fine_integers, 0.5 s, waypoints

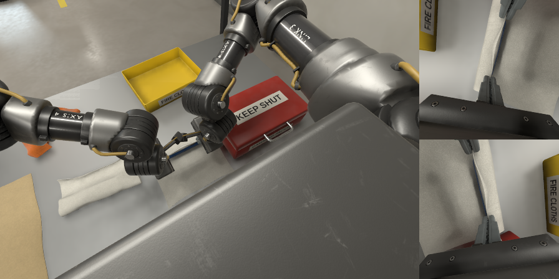R 403 -173 51, 39 7 -92, 92 0 39, 2. L 404 -37 52, 38 -19 -91, -92 0 -38, 2. Base. Head -31 61. Camera 106 -34 640, 41 -25 -87, -52 -86 0
40257,-17319,5145,20131,20434,4864,224,40439,-3729,5212,-20342,21161,-6157,218,0,0,0,-5432,10649

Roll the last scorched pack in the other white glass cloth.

40002,-17315,3881,19878,20223,5181,0,40034,-3755,3906,-20062,20952,-6536,0,1,0,-2,-5432,10649
